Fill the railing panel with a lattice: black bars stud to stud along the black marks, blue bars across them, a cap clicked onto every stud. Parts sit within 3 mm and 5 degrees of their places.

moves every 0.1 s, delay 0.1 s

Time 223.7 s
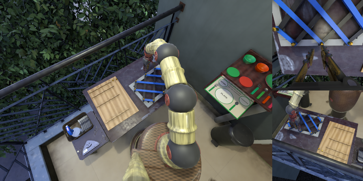C565 R524746421501600500423501436026e534607341

R448498486500502501500
R448498486500502501500
R448498486500502501500
R448498486500502501500
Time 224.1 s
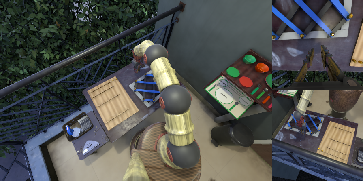C565 R501746416500600500421500438026e521607338

R448498486500502500500
R447497486500502500500
R447497486500502501500
R448499486500502501500
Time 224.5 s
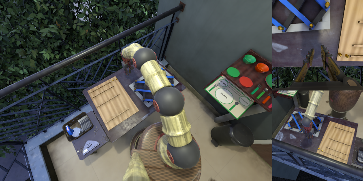C565 R478745410501600500419501441026e509609334

R450499486500502501500
R452500487500502501500
R463505490
R475511492500501501500
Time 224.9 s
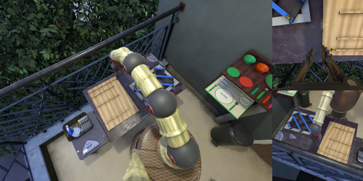C565 R456746405501600500418501443026e498615331

R488512496500501501500
R497510498
R501505499
hold
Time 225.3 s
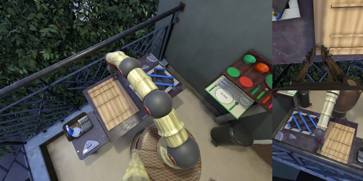C565 R452752404500600500417500444026e496620331

hold
R501498499
hold
hold
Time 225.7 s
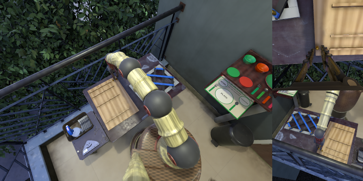C565 R452752404500600500417500444026e496620331

hold
R502498499
hold
hold
hold
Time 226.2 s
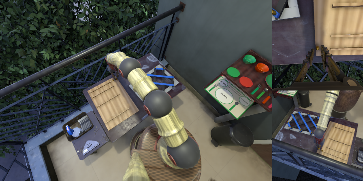C565 R452752404500600500417500444026e496620331

R501503499
R501510499
R501516499
R500517499500500500490
R501511499
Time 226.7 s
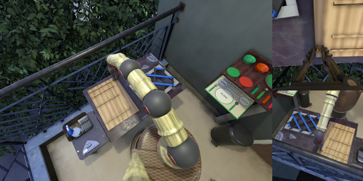C565 R452758404500600500417500444026e496626332

R501504499
hold
hold
R501498498500500500483
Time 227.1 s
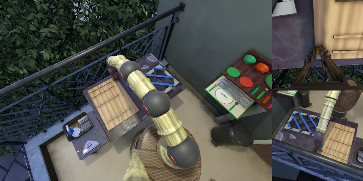C565 R452761404500600500417500444016e496627332

hold
hold
hold
hold
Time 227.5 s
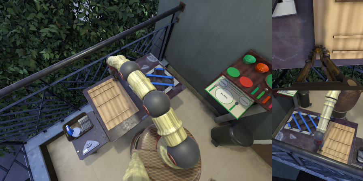C565 R452761404500600500417500444015e496627332

hold
hold
hold
R501491499
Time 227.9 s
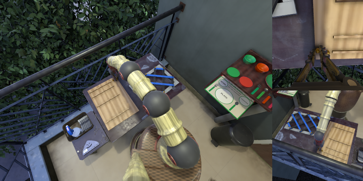C565 R452761404500600500417500444014e496627332

R502482499
R506468499
R515461497
R532468495
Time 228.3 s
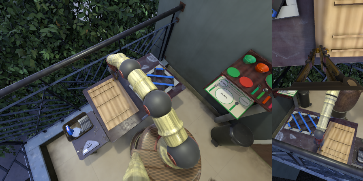C565 R454752403500600500417500444014e498616331

R547482493
R555494492
R555497493
R555498492
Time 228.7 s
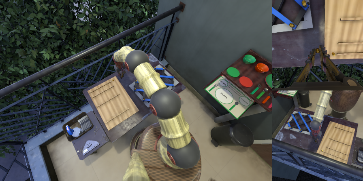C565 R473746401499600500417499444014e509603331

R555498492
R555498492
R556498492
R556498492
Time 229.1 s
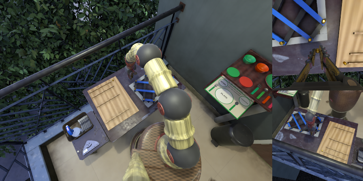C565 R497746398499600500417499444014e522596332

R555498492
R555498492
R555498492
R555498492
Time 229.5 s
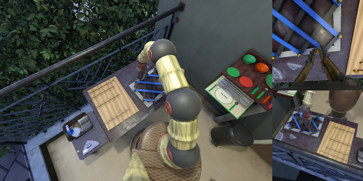C565 R520746395499600500417499444014e535592332

R555499492
R555499492
R555498493
R555498493
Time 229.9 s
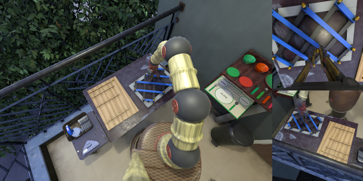C565 R544746392499600500417499444014e549590331

R555499491
R555499492
R555498493
R555498493
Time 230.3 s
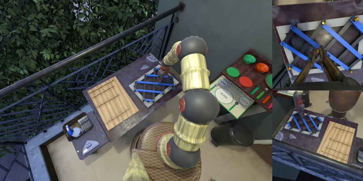C565 R567746389499600500417499444014e563589330

R555498493
R551500493
R545502494
R531507495
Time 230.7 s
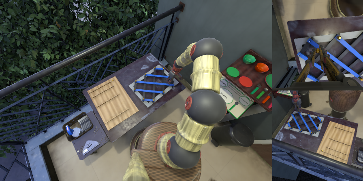C565 R589747386499600500417499444014e576591328

R517510496
R506511498
R501508499
R499504499
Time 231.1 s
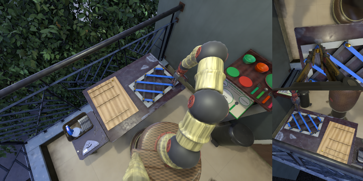C565 R596751385500600499417499444014e579595329

hold
hold
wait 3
R499499500
hold
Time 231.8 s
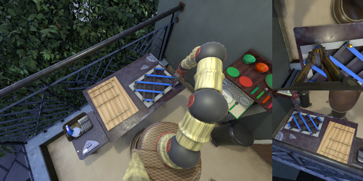C565 R596752385500600500417500444014e579595330

R499498499
hold
hold
R500501499
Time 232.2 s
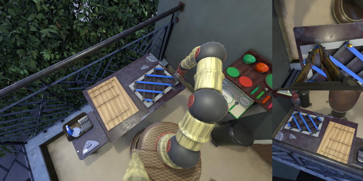C565 R596752385500600500417500444014e579595330

R500503500
R500504500
R500503500
R500501499
